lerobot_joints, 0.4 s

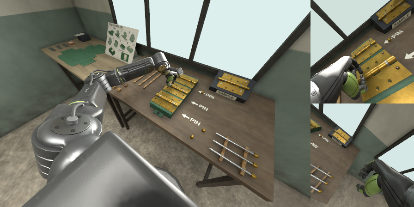R joints 116 75 -75 120 90 -95 45, 396 -315 1118, 0 0 -100, 100 0 0, 22, tips 15 28 124, 23 65 125, 6 65 125, -10 40 66, -21 39 59. L joints 60 54 -55 98 54 -69 38, 569 281 880, 1 -5 -100, -100 2 -1, 6, tips 18 -32 107, 18 -60 108, 7 -45 62, -10 -43 56, -22 -42 51. Torso joints 354. Base. Head 37 50. Camera 83 47 1318, 51 39 -77, 60 -80 0
{"right_j1.pos": 115.6, "right_j2.pos": 75.0, "right_j3.pos": -74.8, "right_j4.pos": 120.0, "right_j5.pos": 89.6, "right_j6.pos": -95.1, "right_j7.pos": 44.7, "right_grip.pos": 23, "right_thumb_x.pos": 15.1, "right_thumb_y.pos": 28.0, "right_thumb_z.pos": 124.4, "right_index_x.pos": 23.5, "right_index_y.pos": 65.2, "right_index_z.pos": 124.9, "right_middle_x.pos": 6.5, "right_middle_y.pos": 64.9, "right_middle_z.pos": 125.5, "right_ring_x.pos": -9.7, "right_ring_y.pos": 40.5, "right_ring_z.pos": 66.1, "right_little_x.pos": -21.2, "right_little_y.pos": 39.3, "right_little_z.pos": 59.5, "left_j1.pos": 59.7, "left_j2.pos": 53.7, "left_j3.pos": -55.1, "left_j4.pos": 97.5, "left_j5.pos": 53.7, "left_j6.pos": -69.3, "left_j7.pos": 37.9, "left_grip.pos": 6, "left_thumb_x.pos": 17.8, "left_thumb_y.pos": -31.9, "left_thumb_z.pos": 106.8, "left_index_x.pos": 18.0, "left_index_y.pos": -59.9, "left_index_z.pos": 108.4, "left_middle_x.pos": 6.7, "left_middle_y.pos": -45.2, "left_middle_z.pos": 62.5, "left_ring_x.pos": -10.1, "left_ring_y.pos": -43.1, "left_ring_z.pos": 55.9, "left_little_x.pos": -21.8, "left_little_y.pos": -41.7, "left_little_z.pos": 51.3, "t1.pos": 354.1, "forward.pos": 0.0, "left.pos": 0.0, "turn_left.pos": 0.0, "pan.pos": 37.1, "tilt.pos": 49.9}

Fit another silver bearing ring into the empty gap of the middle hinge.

{"right_j1.pos": 115.6, "right_j2.pos": 75.0, "right_j3.pos": -74.8, "right_j4.pos": 120.1, "right_j5.pos": 89.6, "right_j6.pos": -95.1, "right_j7.pos": 44.7, "right_grip.pos": 23, "right_thumb_x.pos": 15.2, "right_thumb_y.pos": 28.1, "right_thumb_z.pos": 124.4, "right_index_x.pos": 23.5, "right_index_y.pos": 65.6, "right_index_z.pos": 124.7, "right_middle_x.pos": 6.4, "right_middle_y.pos": 64.9, "right_middle_z.pos": 125.5, "right_ring_x.pos": -9.8, "right_ring_y.pos": 40.6, "right_ring_z.pos": 65.9, "right_little_x.pos": -20.7, "right_little_y.pos": 39.5, "right_little_z.pos": 59.2, "left_j1.pos": 59.9, "left_j2.pos": 54.1, "left_j3.pos": -56.6, "left_j4.pos": 97.5, "left_j5.pos": 53.5, "left_j6.pos": -68.0, "left_j7.pos": 38.6, "left_grip.pos": 0, "left_thumb_x.pos": 18.6, "left_thumb_y.pos": -42.2, "left_thumb_z.pos": 101.0, "left_index_x.pos": 20.4, "left_index_y.pos": -47.9, "left_index_z.pos": 101.5, "left_middle_x.pos": 6.7, "left_middle_y.pos": -44.4, "left_middle_z.pos": 63.0, "left_ring_x.pos": -10.4, "left_ring_y.pos": -42.5, "left_ring_z.pos": 56.0, "left_little_x.pos": -21.2, "left_little_y.pos": -40.8, "left_little_z.pos": 52.1, "t1.pos": 354.1, "forward.pos": 0.0, "left.pos": 0.2, "turn_left.pos": 0.0, "pan.pos": 37.1, "tilt.pos": 49.9}
